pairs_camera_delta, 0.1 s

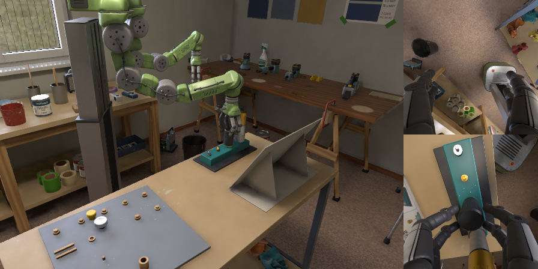R 136 -19 1446, -3 90 44, -55 -38 74, 44, tips 18 -30 146, 18 30 146, -18 30 146, -18 -30 146. L -40 -371 1938, -3 90 44, 4 44 -90, 126, tips 18 74 147, 18 -74 147, -18 -74 147, -18 74 147. Base. Camera 751, 2 -90 -44

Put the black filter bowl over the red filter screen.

R: position x=+0 y=-1 z=+0 rotation rx=+0.6 ry=-24.5 rz=-12.0 grip=-1 thumb thumb_x=+0 thumb_y=+0 thumb_z=+0 index index_x=+0 index_y=+1 index_z=+0 middle middle_x=+0 middle_y=+0 middle_z=+0 ring ring_x=+0 ring_y=+0 ring_z=+0 | L: position x=+0 y=+0 z=+0 rotation rx=+0.1 ry=+0.0 rz=+0.0 | base forward=+0 left=+0 turn_left=+0.0
